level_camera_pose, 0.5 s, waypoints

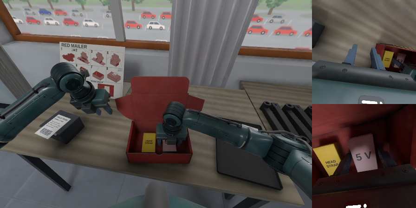R 56 517 336, -1 99 14, 100 1 -2, 71. L -202 378 387, 13 93 35, 99 -13 -2, 36. Base. Head 0 41. Camera 534, 0 66 75, 100 0 0
R514629334499599514600501498071 L449595347513593535599487498036 B500500500 E500500

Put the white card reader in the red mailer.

R519606334496599516599506485071 E499500
